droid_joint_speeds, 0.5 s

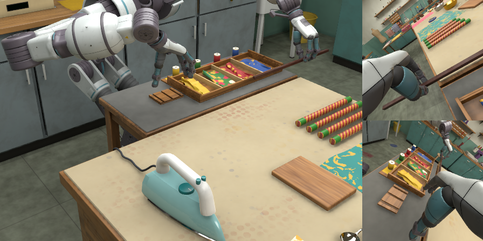R joints -17 91 70 116 122 -76 -41, 556 -405 128, -1 0 -100, 35 94 0, 119, tips 22 -14 152, 30 130 153, 6 130 155. L joints 147 49 -112 102 73 -45 43, 859 164 71, 12 -5 -99, -93 35 -13, 6, tips 22 -43 153, 31 -69 154, 6 -70 154. Torso joints 274. Base. Camera 1340 -1619 808, -45 73 -51, 85 52 0

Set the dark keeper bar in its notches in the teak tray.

[-0.01, 0.00, -0.01, 0.00, 0.00, 0.01, -0.01, 0.00, 0.000, 0.000, 0.000, 0.000, 0.000, 0.000, 0.000, 0.000, 0.000, 0.03, 0.00, -0.02, 0.09, -0.04, -0.03, 0.10, 1.00, 0.002, -0.018, -0.008, 0.000, 0.011, -0.006, 0.001, 0.007, -0.004, 0.005, 0.000, 0.000, 0.000]
